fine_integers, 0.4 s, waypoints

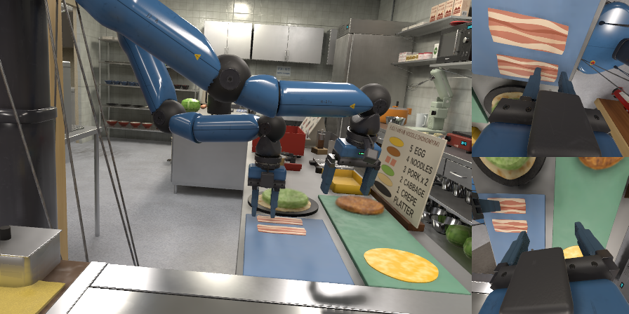R 690 -105 129, -6 26 -96, 99 12 -3, 94. L 504 -40 34, 0 0 -100, -100 8 0, 38. Base. Camera 371 -966 373, 5 98 -21, 100 -4 7
68962,-10473,12863,-19362,-21818,-2287,9400,50413,-4037,3416,21251,-23121,-22,3784,0,0,0

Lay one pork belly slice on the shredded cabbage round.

68961,-10454,12884,-19362,-21818,-2285,9400,50429,-4040,2389,21256,-23126,20,3784,14,-1,0
